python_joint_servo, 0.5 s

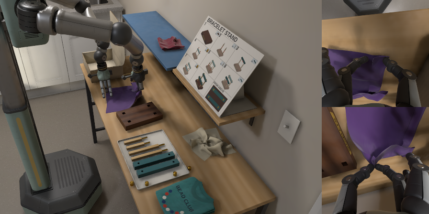R joints 82 25 -123 84 -37 -4 58, 566 -104 113, 14 23 -96, -3 97 23, 1, tips 0 -12 145, 23 77 145, 0 7 146, -23 77 145. L joints 61 22 -112 91 -51 -29 54, 404 76 22, 7 -5 -100, 16 99 -4, 34, tips 0 27 145, 23 -102 129, 0 -25 147, -23 -102 129. Torso joints 934. Base. Camera 81 -1495 1113, 33 72 -61, 92 -39 3
right.servo_j([1.428, 0.438, -2.150, 1.457, -0.647, -0.070, 1.007])
right.gripper.move(0.001)
right.move_thumb(0.000, -0.012, 0.145)
right.move_index(0.023, 0.077, 0.145)
right.move_middle(0.000, 0.007, 0.146)
right.move_ring(-0.023, 0.077, 0.145)
left.servo_j([1.068, 0.385, -1.960, 1.580, -0.891, -0.509, 0.945])
left.gripper.move(0.034)
left.move_thumb(0.000, 0.027, 0.145)
left.move_index(0.023, -0.102, 0.129)
left.move_middle(0.000, -0.025, 0.147)
left.move_ring(-0.023, -0.102, 0.129)
torso.move(0.934)
base.move(0.000, 0.000, 0.000)

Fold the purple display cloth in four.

right.servo_j([1.429, 0.439, -2.150, 1.459, -0.648, -0.070, 1.007])
right.gripper.move(0.000)
right.move_thumb(0.000, -0.005, 0.141)
right.move_middle(0.000, -0.003, 0.141)
left.servo_j([1.083, 0.396, -1.980, 1.589, -0.876, -0.498, 0.945])
left.gripper.move(0.018)
left.move_thumb(0.000, 0.020, 0.144)
left.move_middle(0.000, -0.015, 0.147)
